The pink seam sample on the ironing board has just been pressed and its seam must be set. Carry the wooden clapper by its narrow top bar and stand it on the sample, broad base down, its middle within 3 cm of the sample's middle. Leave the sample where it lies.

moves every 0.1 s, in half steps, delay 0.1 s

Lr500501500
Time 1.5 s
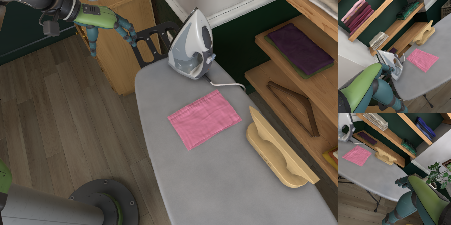C562 R461619245500600500597500526096t515488623i521606624m504606625r487607622l472604602e411605164 L450620368499600500403499474096t515512623i521394624m504394625r487393622l472396602e361596412

L509502495t500494501i500506501m500506500r500506500l500504502
L523504488498500499500t500489501i500511501m500512500r500512500l500509504
L544508478496498498500t500488501i500512501m500512500r500512500
L566514467494498498500t500487500i500512500m500512500r500512500
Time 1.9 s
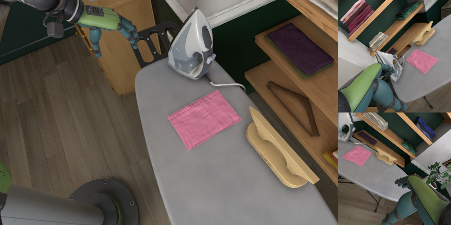C562 R461619245500600500597500526096t515488623i521606624m504606625r487607622l472604602e411605164 L453621366500600499403499474086t515504624i521404626m504403625r487402622l472402605e364597412

L583516459493496497500t500488500i500511500m500512500r500512500l501505503
L589518453493496495500t500488500i500511500m500512500r500512500l501510503
L590518451492496494500t500494500i500502500m500502500r500506500l501510503
L589520453490494493500t501482498i500508499m500504499r500504500l500508501
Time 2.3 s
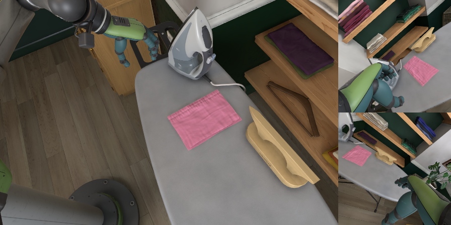C562 R461619245500600500597500526096t515488623i521606624m504606625r487607622l472604602e411605164 L471624357502600494404500472057t515489624i521417626m504417625r488417622l473411609e385602411

L590520456488494493500t500498500i500502500m500503500
L589520455488494493500t500492499i500507499m500506499r500501500
L587520454488494493500t499507500i500499500m500501500e575530462
L589522455486492492500t500505500e567526459
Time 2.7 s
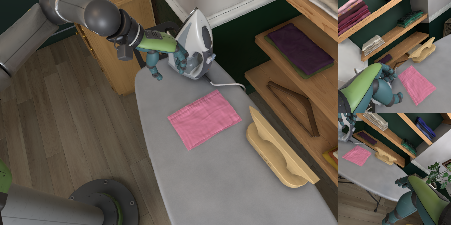C562 R461619245500600500597500526096t515488623i521606624m504606625r487607622l472604602e411604164 L490629347507599485406502467044t515481624i521422625m504421625r488419622l472417609e405611404

L589520455486492492500m500499501
L589522455486494492500
L589522455487494490500
L586524456487492490500
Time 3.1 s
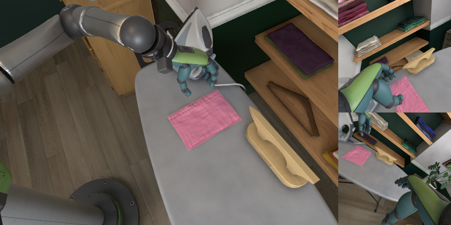C562 R461619245500600500597500526096t515488623i521606624m504606625r487607622l472604602e411604164 L510633336513596476407503462051t515486624i521420625m504420625r488419622l472417609e419617394

L587524454486492492500
L589526455488494493500
L589526455488494493500
L589528455488494493500
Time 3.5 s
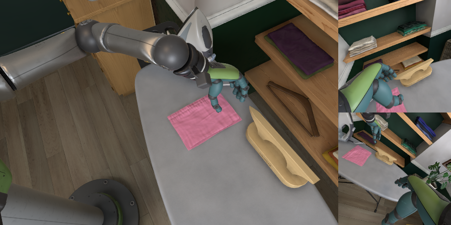C562 R461619245500600500597500526096t515488623i521606624m504606625r487607622l472604602e411605164 L529639326519593468410504457051t515486624i521420625m504420626r488419622l472417609e431622382

L589530455488494493500
L588530457490494493500
L585532458492494494500
L585538458492494494500
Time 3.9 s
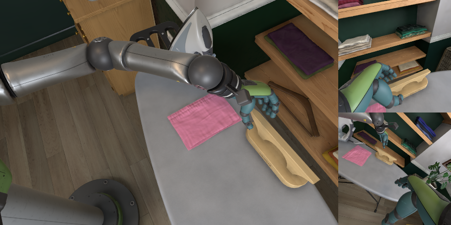C562 R461619245500600500597500526096t515488623i521606624m504606625r487607622l472604602e411605164 L549645316524589461412503454051t515486624i521420625m504420626r488419622l472417609e441625367

L575540462494496493500
L561542469
L544538479
L524530490
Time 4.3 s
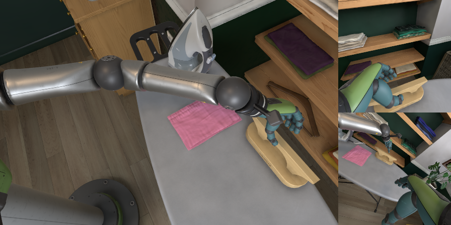C562 R461619245500600500597500526096t515488623i521606624m504606625r487607622l472604602e411605164 L563654308527587458413504452051t515486624i521420625m504420626r488419622l472417609e449625349

L512520498
hold
hold
L499500502
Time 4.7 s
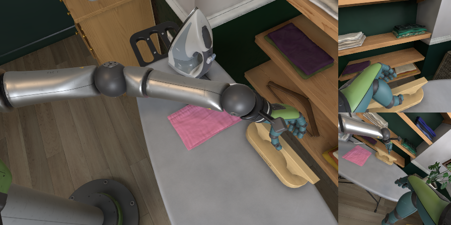C562 R461619244500600500597500526096t515488623i521606624m504606625r487607622l472604602e411605164 L566658307528587459413505452051t515486624i521420625m504420626r488419622l472417609e450625344

Lt500499500m500501499r500501500
L499512502t500494500i500506500m500507499r500506500l500506500
L501526503t500489500i500511500m500510500r500511500l500511500
L500542504t500490499i500504500m500502500r500506500l500506500
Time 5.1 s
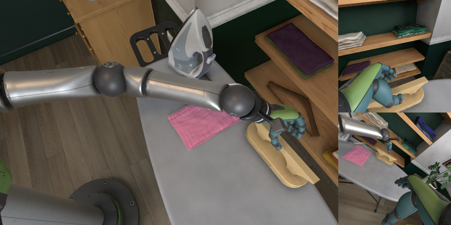C562 R461619244500600500597500526096t515488623i521606624m504606625r487607622l472604602e411605164 L566660308528587459413505451045t515483624i521423625m504424625r488423622l472420609e450626344

L501550503t499500500i500501500m500500501r500501500l500501500
L500548500t500498500i500504500m500504500r500504500l500503500
L500536500t500498501i500504500m500507500r500505500l500505500
L500520500i500505500r500505500
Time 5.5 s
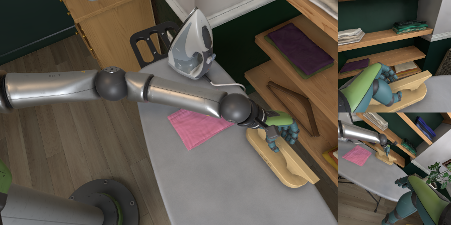C562 R461619245500600500597500526096t515488623i521606624m504606625r487607622l472604602e411605164 L566669308528587459413505451033t515478624i521429625m504429625r488429622l472426609e449630343

Lt500497500i500504500m500505500r500505500l500505500
Lt500496500i500504500l500504500
Lt500495499i500502500m500501500r500505500l500505500
Lt501483496i500508498m500504499r500504500l500505500
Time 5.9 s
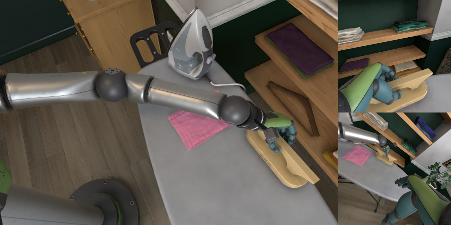C562 R461619245500600500597500526096t515488623i521606624m504606625r487607622l472604602e411605164 L566671308528587459413505451024t515473624i521434625m504435625r488435622l472432609e449630343

Lt503473490i499514495m500507497
Lt504468486i499518494m500510496r500506498l500503500
Lr501507497
Lt503469486i500518494m501510497l501503499
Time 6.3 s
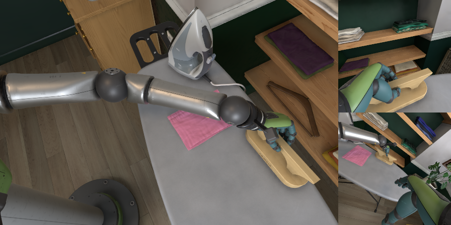C562 R461619245500600500597500526096t515488623i521606624m504606625r487607622l472604602e411605164 L566671308528587459413505452016t516468623i520436625m504436625r487437622l472437609e449631343

Lm501509497
Lr500505499
Lt503468485r500504499
L500496500
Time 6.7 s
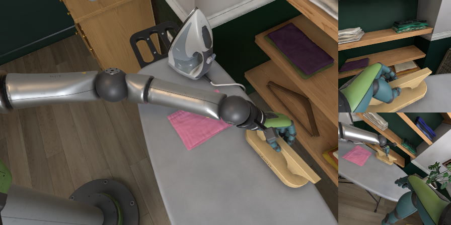C562 R461619245500600500597500526096t515488623i521606624m504606625r487607622l472604602e411605164 L566671308528587459413505452016t516468624i521437625m504437625r488438622l473439609e449631343

L500486500
L499472502r500505498l500500501
L489454506
L473446517
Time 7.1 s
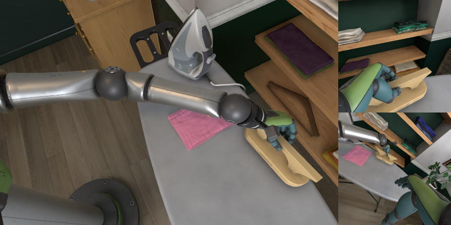C562 R461619245500600500597500526096t515488623i521606624m504606625r487607622l472604602e411605164 L565668308528587459413505451016t517468623i521436625m504437625r487438622l472438609e449630344

L453448534l500502499e474508578
L433460545498502499500
L424476552501504498500
L418486554501504498500t501469486r501504499
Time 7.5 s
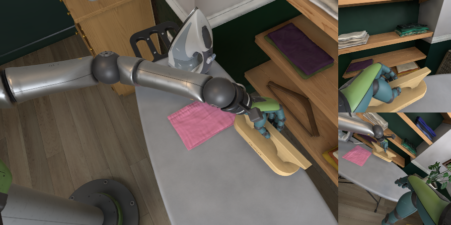C562 R461619245500600500597500526096t515488623i521606624m504606625r487607622l472604602e411605164 L554659316528586458413506452016t517468623i521436625m504437625r487439621l472439609e444631359

L419492553500504500500
L416496554500506500500
L418500554501506498500
L419504553
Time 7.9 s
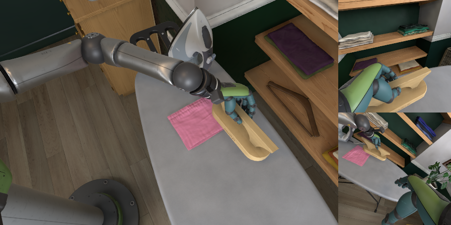C562 R461619245500600500597500526096t515488623i521606624m504606625r487607622l472604602e411605164 L536658327528587459411507455016t517468623i521436625m504437625r488438622l472439609e431632379

L419508553500504500500
L424510550500504500500
L433514545500504500500
L448516535
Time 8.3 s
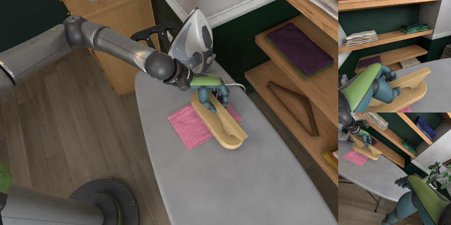C562 R461619245500600500597500526096t515488623i521606624m504606625r487607622l472604602e411605164 L520661338528586458410508457016t517468623i521436625m504437625r488438622l472439609e415627395

L464518524t500469485r501505498l501501500
L481516514
L493508506
hold
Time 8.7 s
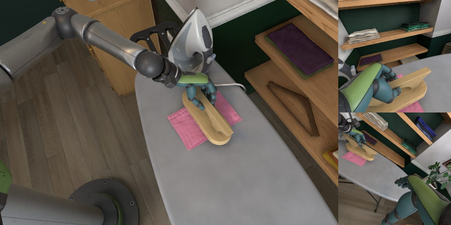C562 R461619245500600500597500526096t515488623i521606624m504606625r487607622l472604602e411605164 L513665342528586458410508457016t517468623i521436625m504437625r488439621l473439609e407623401

hold
L500510500
L500522500
L498526499
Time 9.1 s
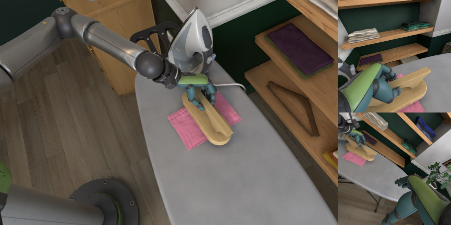C562 R461619245500600500597500526096t515488623i521606624m504606625r487607622l472604602e411605164 L513667342527586458410508457016t517468623i521436625m504437625r488439621l473439609e407623401

L500520500
L500514500
L499510502
hold
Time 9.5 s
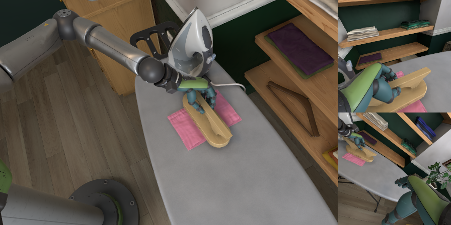C562 R461619245500600500597500526096t515488623i521606624m504606625r487607622l472604602e411605164 L513671342528586458410508457016t517467623i521436625m504437625r488439621l473439609e407625401

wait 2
L498506499t499484494i499510497m500505498r500502499l501500500
Lt499500500i500501500m500501500r500501500l499500500
L500504500t500501500i500499500m500499500r500499500l500499500
Lt500501500i500498500m500498500r500498500l500498500
Lt500501500i500498500m500497500r500497500l500497500
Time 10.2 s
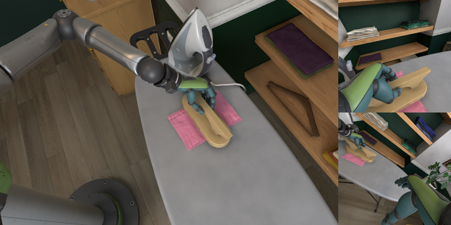C562 R461619245500600500597500526096t515488623i521606624m504606625r487607622l472604602e411605164 L513671342528586458410508457019t517470624i521435625m504437625r488438621l473439609e407625401

Lt499501500i500497500m500497500r500497500l500497500
L500500500t498509500i500492500m500492500r500491500l500490500
L500498500t498515500i500487500m500487500r500486500l499483500
L500488500t499518500i500484500m500484500r500487501l499482500
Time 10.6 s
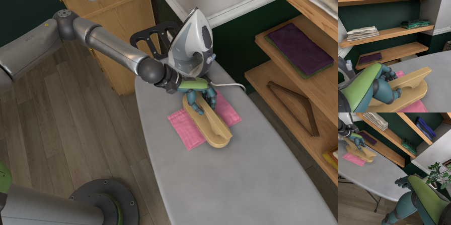C562 R461619245500600500597500526096t515488623i521606624m504606625r487607622l472604602e411605164 L513672342527586458410508457026t517473624i521431625m504432625r488433621l473434609e407625401

L500472500t499518501i500483500m500483500r500483500l500484500
L498454499t500513501m500487500r500486500l501490500
L496438500t500508500
L486422503l500496499
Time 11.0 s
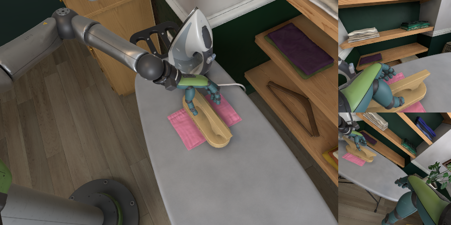C562 R461619245500600500597500526096t515488623i521606624m504606625r487607622l472604602e411605164 L513666342527586458410508457068t515494625i521411626m504412625r488413622l472411609e407624401

L473416508
L459430511
L451452512
L459472511
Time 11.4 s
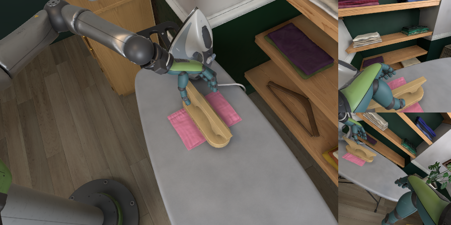C562 R461619245500600500597500526096t515488623i521606624m504606625r487607622l472604602e411605164 L508650344528586458410508457073t515497624i521409626m504409625r488409622l473408608e403617404

L471484507
L486492503
hold
hold
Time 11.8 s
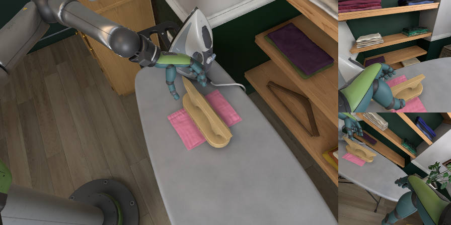C562 R461619245500600500597500526096t515488623i521606624m504606625r487607622l472604602e411605164 L501645345528586458410508457073t515497624i521409626m504409625r488409622l473408608e397611407

hold
hold
hold
hold
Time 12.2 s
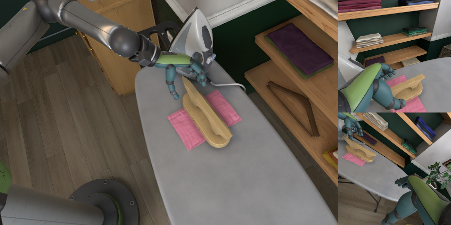C562 R461619245500600500597500526096t515488623i521606624m504606625r487607622l472604602e411605164 L501645345527586458410508457073t515497624i521409626m504409625r488409622l473408608e397611407

hold
hold
hold
hold
